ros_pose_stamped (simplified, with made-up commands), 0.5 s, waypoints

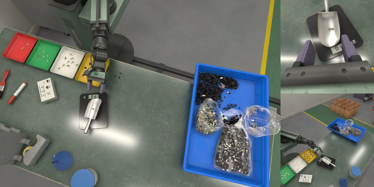R 252 -551 106, 14 -87 -47, -99 -15 0, 60. Base. Camera 590 -737 992, -11 27 -96, 93 36 -1
pose: {position: {x: 0.2522, y: -0.5506, z: 0.1064}, orientation: {x: 0.650, y: -0.558, z: 0.392, w: 0.334}}
gripper: {position: 0.0603}
base: {forward: 0.0000, left: 0.0000, turn_left: 0.000}

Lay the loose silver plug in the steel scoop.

finished: true
